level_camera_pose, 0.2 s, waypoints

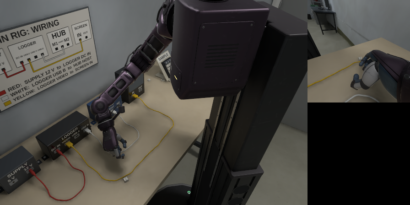R -110 677 532, 52 85 1, -6 4 -100, 16, tips 14 20 90, 14 59 92, 5 37 62, -8 34 56, -18 33 50. Base. Camera 730, 0 63 78, 100 0 0
R473669383552585501494504400016t500500500i500500500m500500500r500500500l500500500 B500500500

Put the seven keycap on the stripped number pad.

R471669370550585514523502403016t500499501l499500499
